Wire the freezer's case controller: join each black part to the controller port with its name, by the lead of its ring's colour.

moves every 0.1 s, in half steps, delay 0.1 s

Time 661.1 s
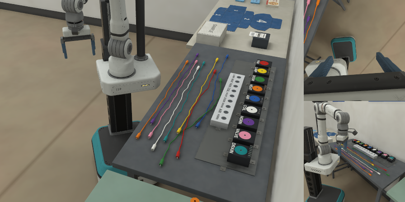C536 R424668561500600500403500475110e459600646

R504502498500498500460 B500500500
R512506493503492501500
R525512487507484501500
R540520478511472503500
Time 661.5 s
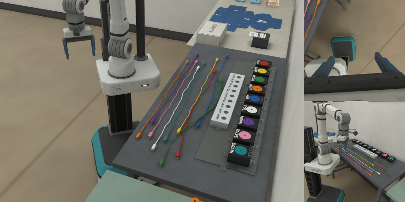C536 R426668560499600501404500471098e459600646

R555532468513460507500
R573542458516448509500
R585548451518438513500
R592550447518434515500
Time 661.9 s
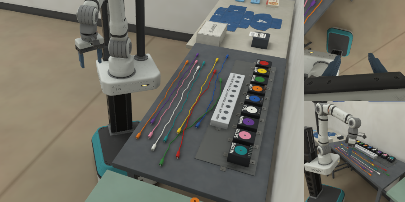C536 R439676553491599511419499442070e458601638

R594550446517434518500
R594550446515434519500
R596552446512432521500
R596552446507432521500
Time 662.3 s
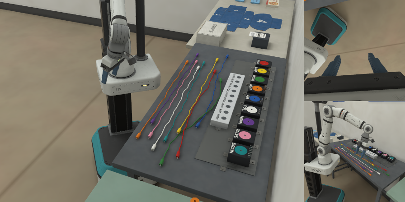C536 R459687541471595514457500410070e463604622

R596552446505434522500
R596552446502434524500
R596552443499432523500
R597550445496432523500
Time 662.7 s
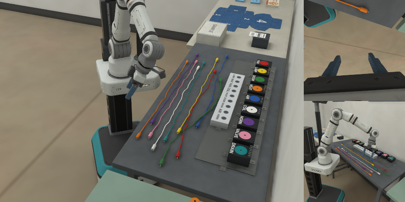C536 R480698529451587497506500400070e475609610

R597550445492432523500
R597552445489432522500
R597552445486432521500
R597552445485432518500
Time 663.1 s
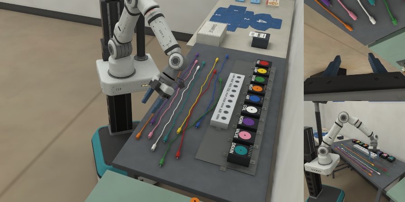C536 R501709517445577466553501415070e488615604

R596552446481434515500
R592552447480436513500
R584556454482442510500
R568562463485452506500
